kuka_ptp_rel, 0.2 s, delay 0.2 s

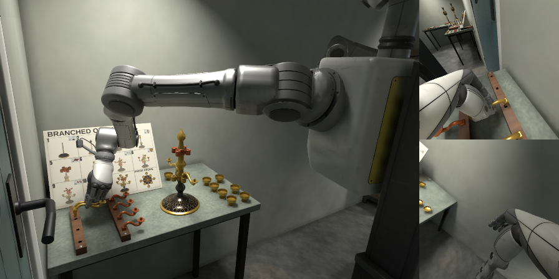R joints 76 71 -50 110 -103 80 -140, 585 -204 407, 0 -7 -100, 96 28 -2, 104, tips 9 -10 133, 25 112 135, 7 113 135, -11 113 131. L joints 60 75 -97 73 97 -87 -149, 458 704 73, 1 40 -92, 96 24 11, 0, tips 17 -40 134, 17 -59 135, 7 -49 68, -11 -47 60. Torso joints 731. Base. Camera -397 569 543, 91 -30 -28, -30 -95 5

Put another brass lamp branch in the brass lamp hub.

R: PTP_REL {A1 -0.01, A2 -0.01, A3 -0.02, A4 0.07, A5 -0.05, A6 -0.01, A7 0.07}
L: PTP_REL {A1 2.18, A2 3.38, A3 1.99, A4 -1.22, A5 12.05, A6 -2.96, A7 10.22}
L: GRIP(0.1)
